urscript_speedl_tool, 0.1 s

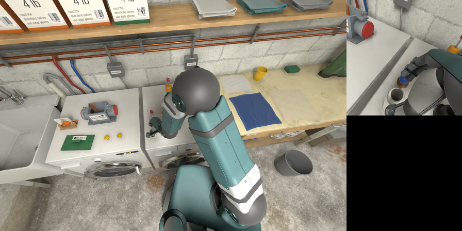R -131 742 362, -39 92 -7, -19 0 98, 61, tips 15 9 124, 21 85 125, 4 85 125. Base. Head 15 58. Camera 879, 0 85 53, 100 0 0

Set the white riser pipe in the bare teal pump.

speedl(in_tool([-0.005, 0.011, 0.021, 0.00, 0.00, 0.00]), a=5)
rq_move(91)
set_thumb([0.000, 0.000, 0.000])
set_index([0.000, 0.000, 0.000])
set_middle([0.000, 0.000, 0.000])
set_base([0.000, 0.000, 0.00])
set_head([0.00, 0.00])
